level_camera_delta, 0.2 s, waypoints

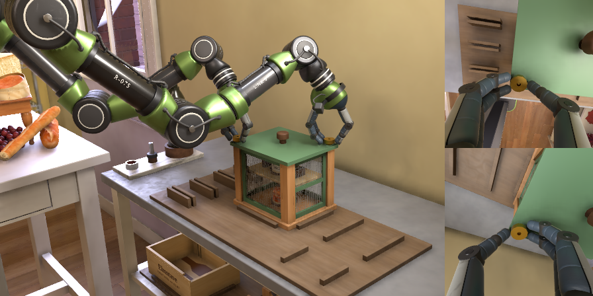R 249 471 1336, 4 99 12, -92 -1 39, 28, tips 0 -23 145, 12 22 146, -12 22 147. L 13 471 1394, 9 99 9, 64 1 -77, 25, tips 0 22 144, 12 -21 146, -12 -20 145. Base. Camera 688, -2 34 94, 100 6 0

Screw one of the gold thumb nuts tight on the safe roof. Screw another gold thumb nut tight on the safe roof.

R501499499501434499493t500506499i500496499m500495499 L500499499501432499498t500502501i500502501m500502501 B500500500
